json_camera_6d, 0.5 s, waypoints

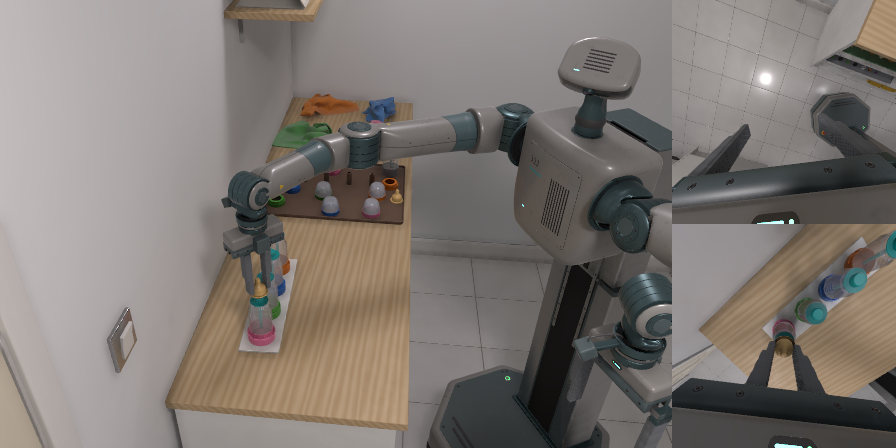R -182 143 1436, 0 82 57, 81 -33 48, 33. L 428 324 981, -1 82 57, -35 -53 77, 128. Base. Camera 1111, 1 -82 -57
{"right": {"position": [-0.182, 0.143, 1.436], "rotation": [-0.582, -0.462, 0.669, 0.813, -0.330, 0.480], "gripper": 0.033}, "left": {"position": [0.428, 0.324, 0.981], "rotation": [-0.936, 0.195, -0.292, -0.351, -0.535, 0.769], "gripper": 0.128}, "base": [0.000, 0.000, 0.000]}

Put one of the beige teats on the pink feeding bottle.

{"right": {"position": [-0.183, 0.146, 1.439], "rotation": [-0.582, -0.467, 0.665, 0.813, -0.323, 0.484], "gripper": 0.030}, "left": {"position": [0.428, 0.323, 0.981], "rotation": [-0.936, 0.194, -0.293, -0.351, -0.534, 0.769], "gripper": 0.128}, "base": [0.000, 0.000, 0.000]}
